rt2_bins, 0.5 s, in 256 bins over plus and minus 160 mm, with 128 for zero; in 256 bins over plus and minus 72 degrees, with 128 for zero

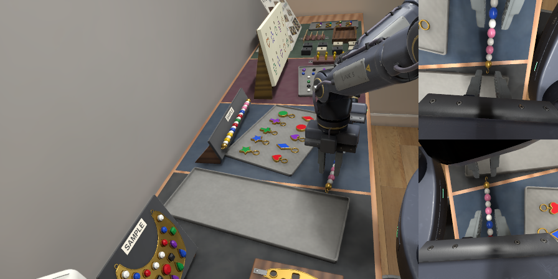R 350 -47 906, -2 57 -82, 100 4 0, 24. L 345 48 907, 0 0 -100, -100 -4 0, 24. Base. Camera 205 719 1440, 49 -69 -53, -85 -50 -14

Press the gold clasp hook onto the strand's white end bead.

0 129 104 160 128 128 128 200 127 151 160 128 128 128 200 128 128 128
